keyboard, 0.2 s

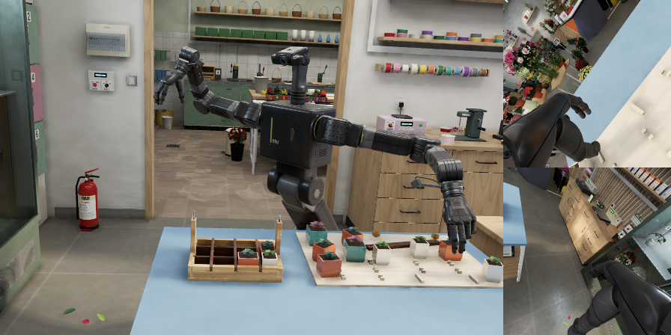R -337 246 1998, 0 100 0, -71 0 -71, 96, tips 15 -12 123, 21 106 124, 4 106 125, -13 107 122, -28 104 102. L 625 530 1239, 18 98 -3, 16 0 99, 53, tips 15 -13 124, 24 -81 125, 6 -81 125, -10 -40 66, -21 -40 59. Base. Camera 657, 1 26 97, 100 -5 0

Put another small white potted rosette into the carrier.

L> d46 w7
